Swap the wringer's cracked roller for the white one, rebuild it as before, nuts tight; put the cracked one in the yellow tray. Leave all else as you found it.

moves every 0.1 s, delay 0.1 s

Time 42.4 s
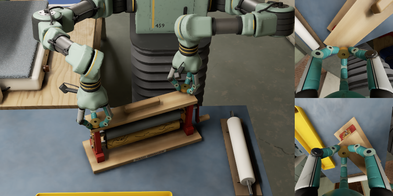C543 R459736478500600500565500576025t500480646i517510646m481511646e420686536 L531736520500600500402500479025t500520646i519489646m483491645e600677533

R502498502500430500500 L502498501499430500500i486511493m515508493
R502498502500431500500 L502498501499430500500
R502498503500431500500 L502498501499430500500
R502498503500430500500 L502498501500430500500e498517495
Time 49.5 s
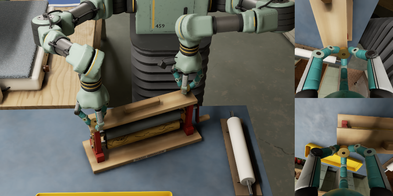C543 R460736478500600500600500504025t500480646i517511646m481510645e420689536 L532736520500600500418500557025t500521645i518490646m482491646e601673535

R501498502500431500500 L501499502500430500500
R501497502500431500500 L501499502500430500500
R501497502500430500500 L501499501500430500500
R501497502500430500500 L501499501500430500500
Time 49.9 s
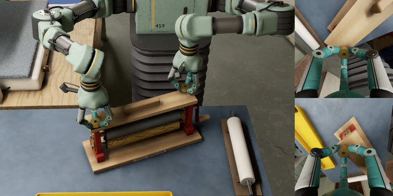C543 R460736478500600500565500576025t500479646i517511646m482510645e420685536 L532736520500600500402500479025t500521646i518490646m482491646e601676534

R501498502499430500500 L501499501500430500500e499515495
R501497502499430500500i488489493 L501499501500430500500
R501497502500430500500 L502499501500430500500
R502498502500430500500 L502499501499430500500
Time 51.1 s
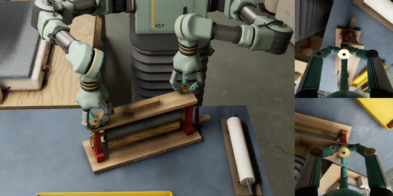C543 R459736478500600500402500480025t500479646i518510646m483510645e421677538 L531735520500600500590500457025t500521646i517490646m482491646e600690530

R502497502500431501500 L502499503500430500500
R502497503500442500500t500506497i493494496m506495497 L502499503500442500500t500495498i492504497m508505496
R501498503500462500500t500499500i500499500m501500500 L502499503500462500500t500501500i499500500m500501500
R501498503500493500500t500498500i502500500m499501500 L502499503500493500500t500502500i501499500m499500500
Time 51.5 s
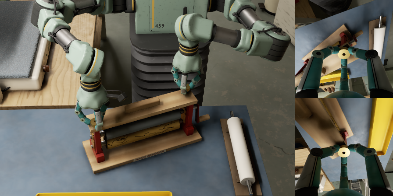C543 R460735478500600500446500416025t500480646i518510646m482511646e422675538 L531735520500600500593500536025t500521646i518490646m482491647e598696529

R501498502500526500500t500497500i503501500m498501500 L502499503500526500500t500503500i502499500m498499500
R502498502500551500500t500496500i503501500m497501500e502509495 L501499502500550500500t500504500i503499499m497499499e503491502
R501498502500563500500t500494501i505503500m495502500 L501499502500562500500t500506500i506498499m495496499
R501499501500566500500m494502500 L501499501500564500500t500505501i506498500m495495500
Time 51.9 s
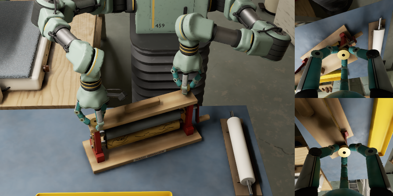C543 R460735478500600500436500423032t500476646i521512646m480513646e422675538 L532735520500600500597500523032t500524646i520488646m478489647e599695529

R500499501500566500500t500496500m496502500 L501499501500565500500m497496500
R501499501500566500500t500498500 L501499501500565500500i502499501m499498500
R500499502500567500500 L501499501500565500500t500501500
R501499502500567500500 L501498501500565500500
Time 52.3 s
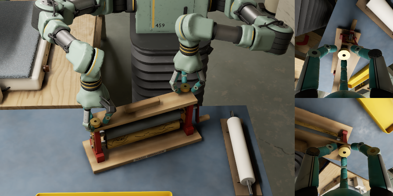C543 R460735478500600500400500491042t500471646i525514647m475515646e421678538 L532736520500600500586500449042t500529647i525486646m474485646e600690530

R501498502500567500500m499500501 L501498502500565500500
R501498501500566500500 L501498502500565500500
R501499501500566500500 L501499502500565500500e500492502
R501499501500566501500 L501499501500565500500
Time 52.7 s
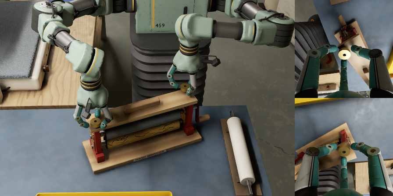C543 R460735478501600500424500565043t500471647i525514647m474515647e421680537 L532735520500600500526500403043t500529646i526486647m474485646e601684531

R501499502500566500500 L501499501500565500500
R501498502500566500500 L501499501500565500500
R501498502500567500500 L501499501500565500500
R501498502500567500500 L501499502500565500500
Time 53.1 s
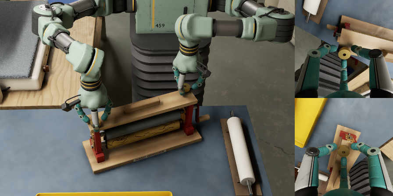C543 R460735478500600500492500600043t500471647i525514647m474515647e420682537 L532735520500600500451500413043t500529646i526486647m474485646e601680532

R501499501500567500500 L501498501500565500500
R501499501500566500500 L501499501500565500500
R501499501500566500500 L501498501500565500500
R501498502500566500500 L501499502500565500500
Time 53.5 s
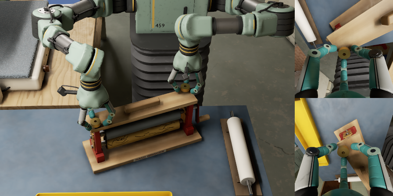C543 R460735478500600500565500576043t500471647i525514647m474515647e420685536 L532735520501600500404500472043t500529646i526486647m474485646e600676534

R502498502500566500500e504514494 L501498502500565500500
R501499502500567500500 L501499502500565500500
R501499501500567500500 L501499501500565500500
R501499501500567500500 L501499501500565500500
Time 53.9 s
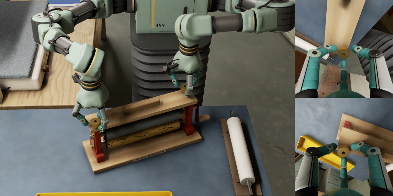C543 R460735478500600500600500507043t500471647i525514647m474515647e420689536 L532735520501600500412501547043t500529646i526486647m474485646e600673535

R501499502500566500500 L501499501501565500500
R502498502500566500500t500505500i496498500m505497500 L501499501501565500500t500492500i496502500m507504500
R501499502500566500500 L501499501500565500500t500490500m509505500
R501498501500555500500t500505500i496498500m505497500 L501498502500554500500t500495500i495502500m505503500
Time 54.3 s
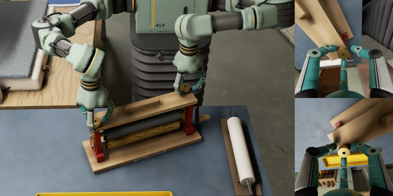C543 R460735478500600500575500434042t500472647i525514647m475514647e420692535 L532736520500600500469500595041t500528646i525486647m475486646e600670536

R501499501500536500500t500505500i496498500m505497500 L501499502500536500500t500496500i495502500m504503500
R502498502500518500500t500505500i496498500m505497500 L501499501500517500500t500501500i496503500
Ri496498500 L501499501t500499500i499501500m501501500
R501498502t500501499i497498499m504498498 Lt500495498i494504497m507503497
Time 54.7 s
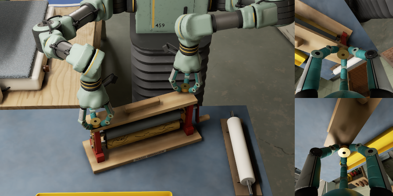C543 R460735478500600500533500406029t500479647i520512647m480512647e421694534 L532735520500600500519500598028t500521647i520488647m481490647e600669536

Rt500505497i493496496m510494495 Lt500490496i489507494m512506494
Rt500508496i489494494m513492493 Lt500489495i486508492m515508492
hold
R501498502500488500500 L501498502500488500500i486508493
R502498502500467500500m511493494 L501498501500468500500t500490496m515507493e500508497
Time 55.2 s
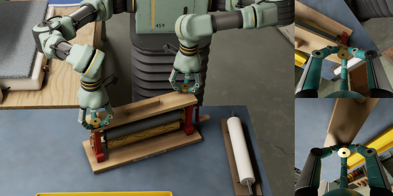C543 R460735478500600500532500405026t500480646i519511646m482511647e421695534 L532736520500600500520500598025t500520646i519489646m482491646e600669536

R502498502500447500500 L501498501500449500500
R502498502500436500500i491494496 L501498501500438501500t500489495i485508492
R501498502500434500500i491493496m513493494 L500498501499435501500
R501498502500433500500t500509496i490492495m515493493 L501498501499434500500
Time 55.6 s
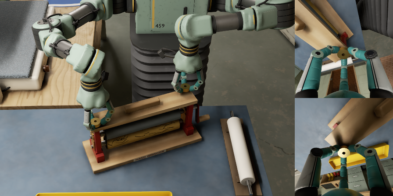C543 R460735478500600500573500432026t500480646i518511646m481510646e420692535 L532736520500600500473500596025t500520646i519490646m483491646e600671535

R501499502500433500500t500510496i488491494m517492492 L501498500499435500500
R502498502500433500500t500511495i488491493 L501498500500435500500
R502498502500433500500 L501498500500434500500
R502498502500433500500 L502498500500434500500
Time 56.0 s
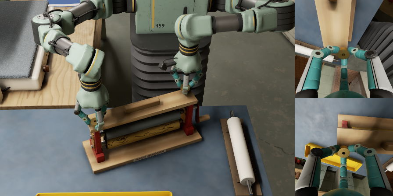C543 R460735478500600500600500504025t500480646i517511646m481510646e420688536 L531736520500600500413500550025t500520646i519490646m483491646e600673535

R502498502500433500500 L502498500499434500500
R502498502500433500500 L502498501499434500500
R502498502500433500500 L502498501499434500500e500512496
R502498502500433500500 L502498501500434500500
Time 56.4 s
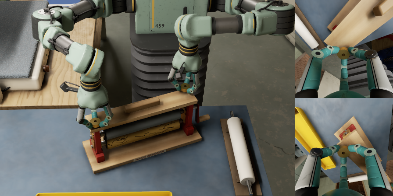C543 R460735478500600500567500574025t500480646i517510645m481510646e420685536 L531736520500600500403500474025t500520646i519490646m482491646e600676534

R502498502500433500500 L503498501500435500500
R502498502500433500500 L503498501500435500500
R502498502500433500500 L503498501500434500500
R502498502500433500500 L503498502500434500500
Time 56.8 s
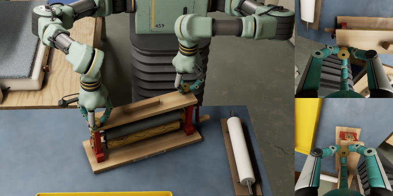C543 R460735478500600500494500600025t500480646i518510646m482510646e421682537 L531735520500600500449500414025t500520646i518489646m482491646e601680532

R502498502500433500500 L503498502500434500500i486507493m516507492
R502498502500433500500 L502498502500434500500e496516495
R501498502499433500500 L502498502500434500500
R501497502499433500500 L502497502500435500500
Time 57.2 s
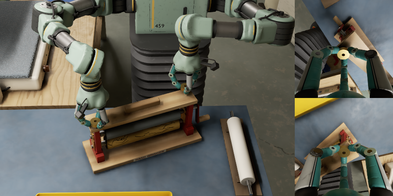C543 R460735478500600500425500566025t500480646i519510646m482511646e421679537 L531735519500600500524500403025t500520646i518489646m482491646e601684531

R501497502500433500500 L502497502500435500500
R501497502500434500500i486492493m514490492 L501497503500435500500
R501497502500434500500 L501498502500434500500
R501497502500433500500 L501498502500435500500
